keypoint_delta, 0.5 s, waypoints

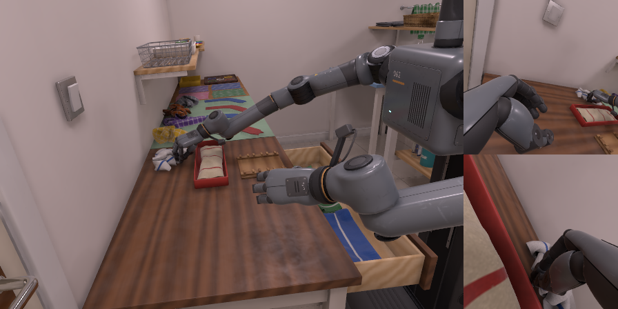R -250 505 1119, -46 87 15, -79 -33 -51, 0, tips 14 40 124, 23 45 123, 6 51 126, -13 47 121. L 72 326 573, -6 51 86, 100 0 7, 28, tips 17 -24 124, 26 -69 125, 6 -69 125, -15 -69 121. Base. Camera 1325, -3 41 91, 100 8 0

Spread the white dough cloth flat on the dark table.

R498489502503502497502502498t506531485i499487494m500488494r500500500 L500499500505502501496502500t500500500i500499500m500500501r500500500 B500500499
